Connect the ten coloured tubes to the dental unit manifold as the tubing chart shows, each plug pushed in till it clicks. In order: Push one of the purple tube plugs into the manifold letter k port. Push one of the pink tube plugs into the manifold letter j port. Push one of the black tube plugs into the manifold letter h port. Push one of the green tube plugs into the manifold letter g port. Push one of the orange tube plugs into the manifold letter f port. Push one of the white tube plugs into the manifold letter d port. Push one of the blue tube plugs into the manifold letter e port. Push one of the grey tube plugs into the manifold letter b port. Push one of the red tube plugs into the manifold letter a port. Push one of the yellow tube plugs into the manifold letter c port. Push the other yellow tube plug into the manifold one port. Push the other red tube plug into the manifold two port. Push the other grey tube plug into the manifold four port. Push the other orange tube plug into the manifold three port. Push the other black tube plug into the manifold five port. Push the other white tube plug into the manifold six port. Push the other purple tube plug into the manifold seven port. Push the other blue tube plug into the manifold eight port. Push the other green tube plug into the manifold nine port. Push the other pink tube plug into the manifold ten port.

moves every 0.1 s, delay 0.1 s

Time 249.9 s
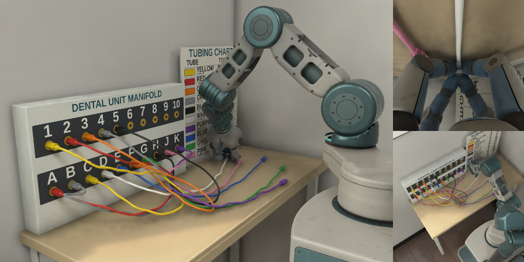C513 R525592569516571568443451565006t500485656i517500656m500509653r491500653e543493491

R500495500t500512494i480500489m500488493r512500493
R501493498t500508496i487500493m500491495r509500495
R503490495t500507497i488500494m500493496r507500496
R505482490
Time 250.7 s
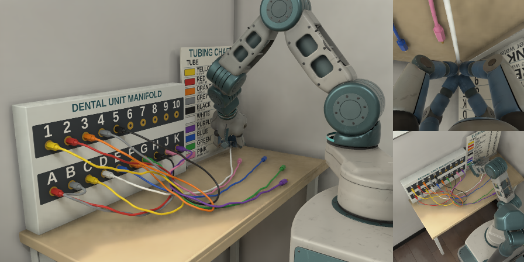C513 R528575559511571570438450561005t500486656i515500655m500510654r491500653e555480480

R499457458500485500500t500515492i478500486m500482488r518500488
R494459454500482499500t500517490i474500483m500479485r521500485
R490463452500480499500t500518488i471500481m500476483r524500483
R484467450499480499500t500519488i470500479m500475482r525500482
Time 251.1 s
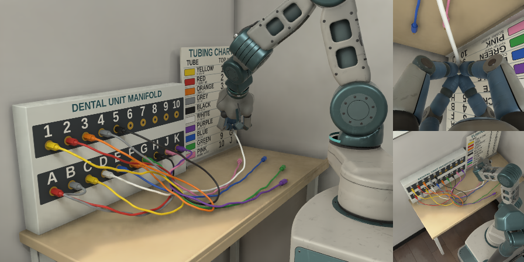C513 R525558540494570571425450543004t500486655i515500655m500509653r491500653e576470466

R480470450499479500500
R475475449499479500500t500519488
R472479449500479499500
R468482450500479499500
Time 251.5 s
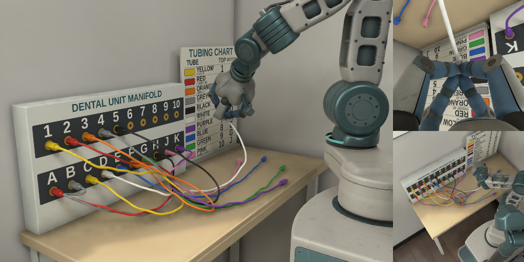C513 R515547519473571565415450519004t500486655i515500655m500509653r492500653e591469463

R465485451499479500500e507500504
R462489452499479500500
R459492453500479500500
R453496456500480500500t500517490i473500482m500478485r521500485
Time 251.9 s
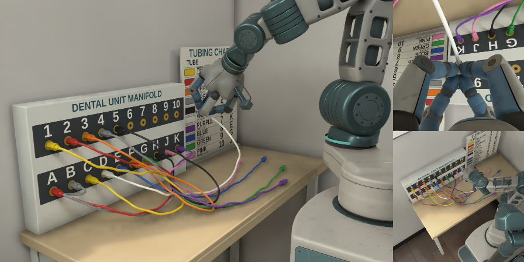C513 R499542499455571554413450493004t500486655i515500655m500509653r492500653e591469465

R452501461500482500500t500512493i481500488m500486491r514500491
R452505468499486500500t500508496i486500493m500491495r509500495
R452508475499489500500t500510494i483500490m500488492r512500492
R457511486500493500500t500513493i479500488m500484490r516500490
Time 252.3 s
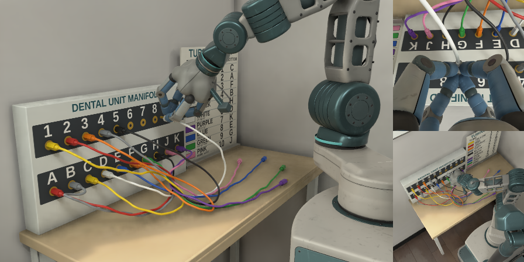C513 R476544484445572543417451474005t500486655i515500655m500510653r491500653e577469462

R465511495500496501500t500515491i476500485m500480487r519500487
R477509501t500517489i473500482m500478484r522500484
R487506503t500519487i470500479m500475481r525500481
R494502502
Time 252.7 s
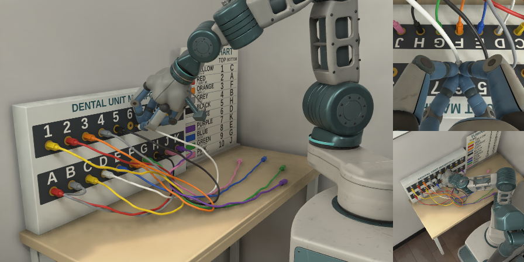C513 R468547484444571542417451472004t500486655i515500655m500509653r492500653e567470460

Rt500515492i477500486m500482488r518500488
Rt500509496i485500492m500490494r510500494
Rt500507497i488500494m500493496r507500496
hold
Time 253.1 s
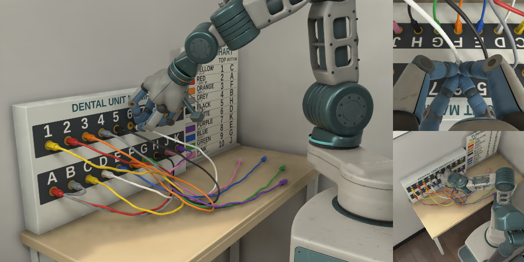C513 R467547484443571542418450472005t500486656i515500655m500510653r491500653e566470460

R499501502
R498502505500501500500
R496501506
R495500505
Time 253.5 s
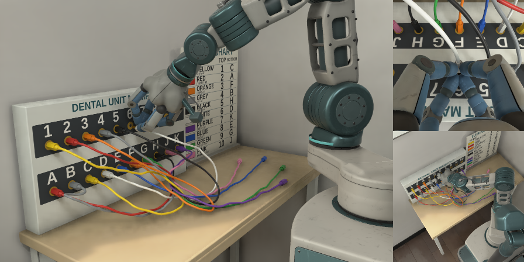C513 R466548486444571542417451473005t500486656i515500656m500510654r491500653e565470460

R496500504
R496500503
R495499503
R495498503
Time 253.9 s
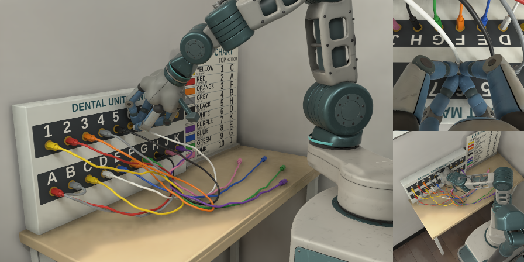C513 R464548487444571542417451473005t500486656i515500656m500510654r491500653e564470460

R494498504t500509495i486500492m500490494r510500494
R492497505t500511494i482500490m500487492r513500492
R491498507t500513492i479500487m500483489r516500489
R490499508t500516491i476500485m500480487r519500487
